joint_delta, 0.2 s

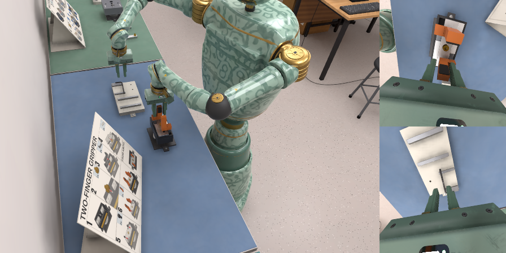R joints 92 79 -107 111 -122 85 -58, 381 -414 118, 1 0 -100, 92 -39 1, 20. L joints 79 -4 -91 84 109 -108 12, 388 -91 119, 1 1 -100, 94 -34 0, 32. Torso joints 398. Base. Camera 948 716 1040, -47 -52 -71, -78 62 7

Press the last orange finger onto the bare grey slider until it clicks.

L501498498497501498501500 B500500500
